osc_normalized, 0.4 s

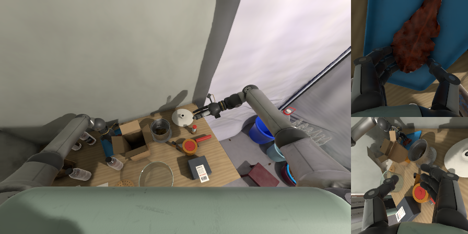R 551 -127 262, -9 87 -49, 73 -28 -63, 48, tips 0 -34 145, 23 32 147, 0 32 147, -23 32 147. L 494 457 22, 0 -2 -100, -56 -83 2, 71, tips 0 48 145, 23 -45 147, 0 -41 147, -23 -31 147. Base. Head 0 54. Camera 128 0 849, 58 0 -82, 0 -100 0

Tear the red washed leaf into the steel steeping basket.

[0.002, 0.020, -0.024, 0.000, 0.000, 0.000, 0.24, 0.000, 0.000, 0.000, 0.000, 0.000, 0.000, 0.000, 0.000, 0.000, 0.000, 0.000, 0.000, -0.003, -0.004, 0.046, 0.000, 0.000, 0.000, 0.12, 0.000, 0.000, 0.000, 0.000, 0.007, 0.000, 0.000, 0.009, -0.005, 0.000, 0.013, -0.005, 0.000, 0.000, 0.000, 0.000, 0.000]
